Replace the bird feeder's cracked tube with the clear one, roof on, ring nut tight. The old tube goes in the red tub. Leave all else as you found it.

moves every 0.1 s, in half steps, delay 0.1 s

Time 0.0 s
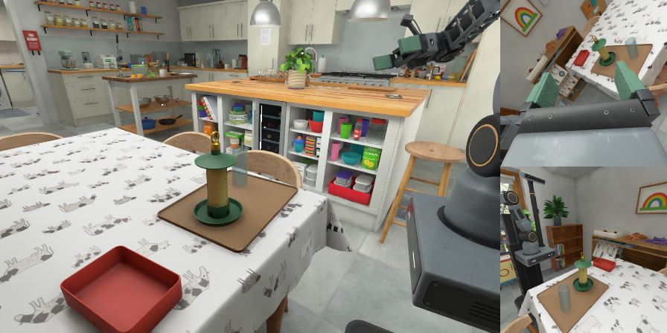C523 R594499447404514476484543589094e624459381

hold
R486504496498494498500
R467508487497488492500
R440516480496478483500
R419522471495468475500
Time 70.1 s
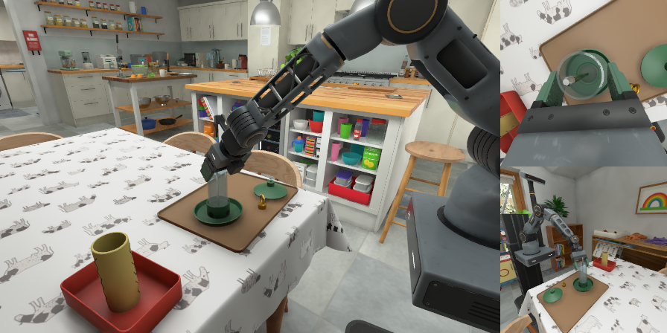C523 R479573413459578548576500565079e565479373

R542446471500504500500
R555454483500508500464
R568478507498510498500
R578502533498514498500
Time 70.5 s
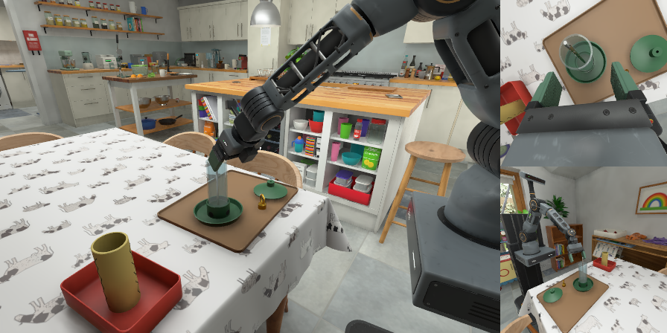C523 R489562408460578549578500563082e576470370

R580524553498516498500
R575538561498518498500
R566546563498520500500
R562550567498520500500
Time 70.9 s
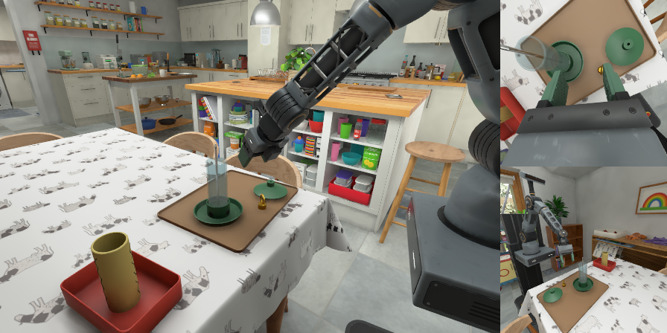C523 R506568420468579552585500553050e579468375

R557554568500518498500
R551556568500516498500
R540558564498514500500
R528558558498512500500
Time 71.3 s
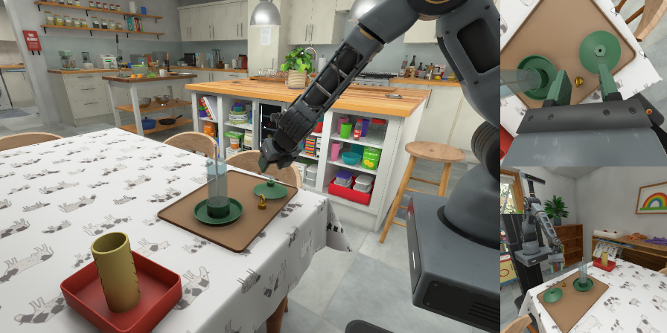C523 R518580435475580555591500541046e576473384

R512546542500508498500
R502532527
R498514512502502500500
R499504504
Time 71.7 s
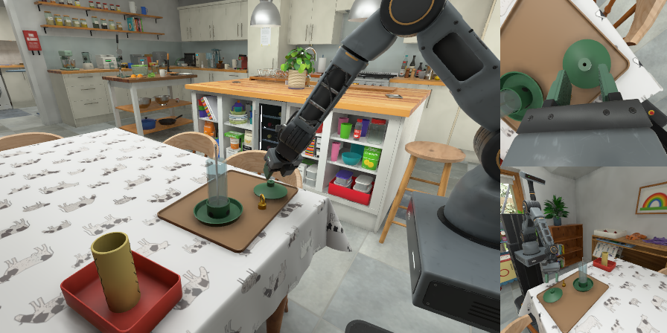C523 R520589443478580556593500536046e572479389

hold
hold
R495514509
R492526517
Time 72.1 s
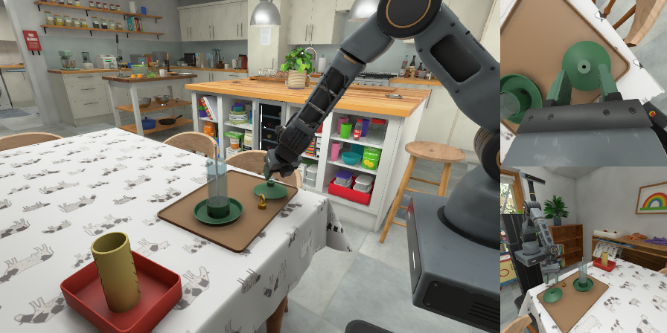C523 R520589443478580557593500536046e572479390

R491532523
R491530521500500500467
R491526519
R494520515
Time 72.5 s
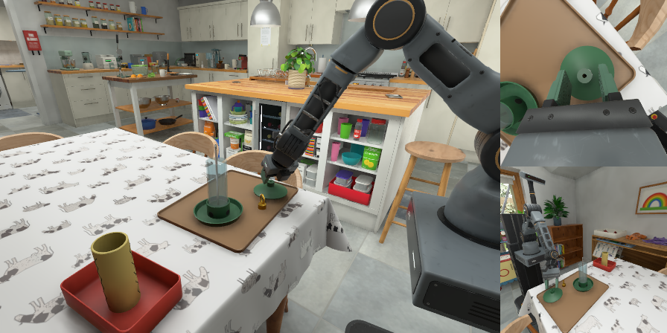C523 R518596448479580556593500536046e568485394

R499510508
R500502502
hold
R500500500500500500474
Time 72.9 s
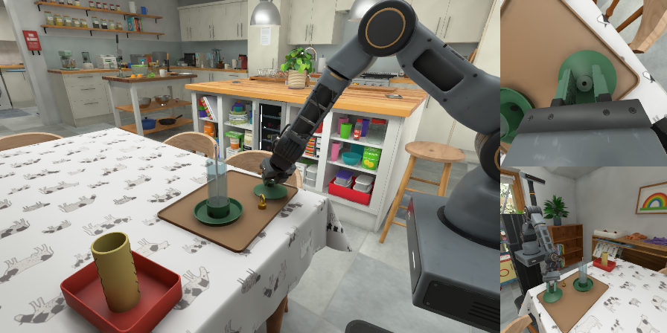C523 R517598449478580557593500536026e567487395

hold
hold
hold
R500482498500498500500
R500460498
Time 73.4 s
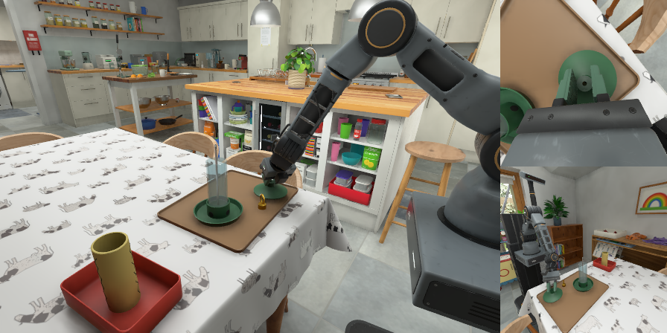C523 R517597449478580556593500536025e568486394

R498434498500496500500
R494420497500494500500
R491410493500492500500
R485404488500490500500
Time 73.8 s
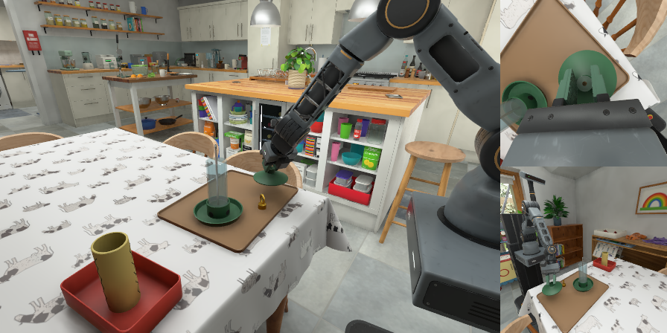C523 R516580448476580555591500540025e575476389

R476402483500488500500
R471406478500488500500
R463412473500488500500
R456416466500486500500
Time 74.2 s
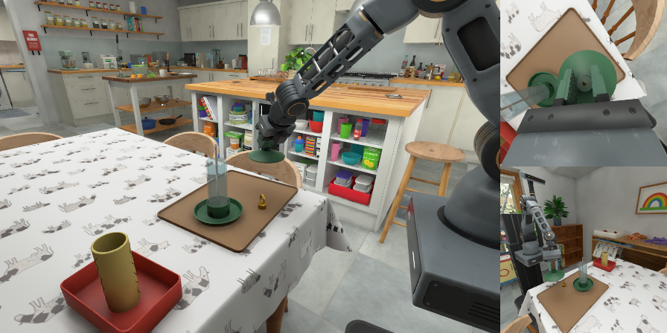C523 R510560444471580553588500548025e583468382

R447424460500486500500
R440432453498486500500
R432444448500486500500
R429454446500486500500
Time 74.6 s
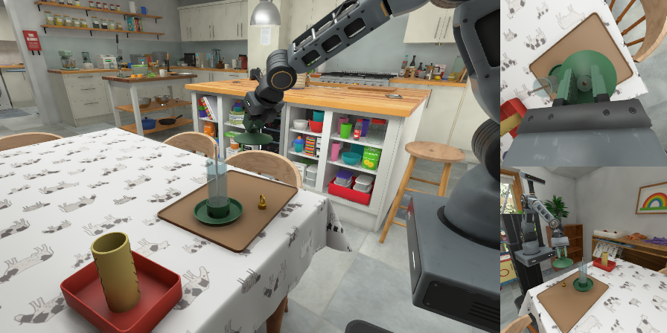C523 R497545434465580549582500557025e584466376

R425468443500488500500
R423480441500490500500
R427496446500490500500
R438508453500492502500
